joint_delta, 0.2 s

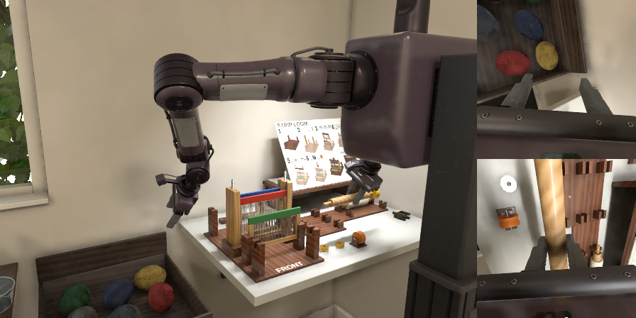R joints -26 34 -14 139 -39 -77 164, 330 -164 153, 43 -1 -90, 90 1 43, 27. L joints 94 72 -131 103 -25 -34 5, 527 425 136, 57 23 -79, 82 -28 50, 70. Torso joints 805. Base. Camera -480 743 537, 85 -48 -21, -49 -87 0

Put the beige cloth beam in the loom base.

R637577277497595436588473 L499499499498503501499500 T501 B500500500
